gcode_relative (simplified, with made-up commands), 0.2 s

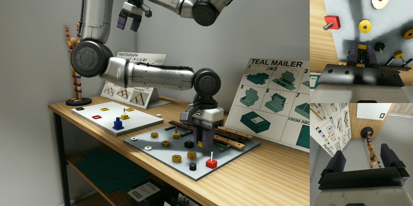R 494 237 396, 15 35 -93, -85 53 6, 94. L -46 -16 50, 0 0 -100, 80 61 0, 21. Camera -702 146 336, 97 -3 -25, -3 -100 -1

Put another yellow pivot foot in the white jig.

T2 G91 G1 X13.0 Y7.1 Z20.5 A0.0 B0.5 C0.0 S0.0
